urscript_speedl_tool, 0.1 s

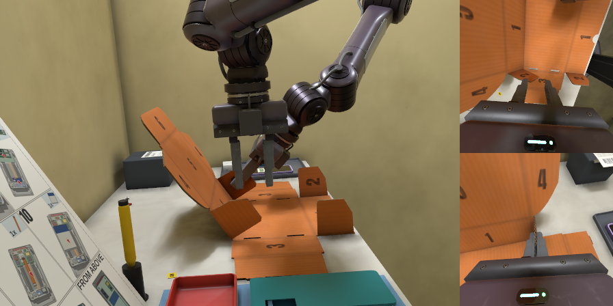R -2 231 887, -67 73 16, 16 -8 98, 2. L 24 175 681, 0 100 0, 100 0 -1, 35. Base. Camera 278, -2 19 98, 100 8 0

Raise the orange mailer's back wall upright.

speedl(in_tool([-0.023, 0.000, -0.021, -0.03, 0.67, 0.16]), a=5) # right
rq_move(255) # right
speedl(in_tool([0.000, 0.000, 0.063, 0.00, 0.00, 0.00]), a=5) # left
rq_move(173) # left
set_base([0.000, 0.000, 0.00])
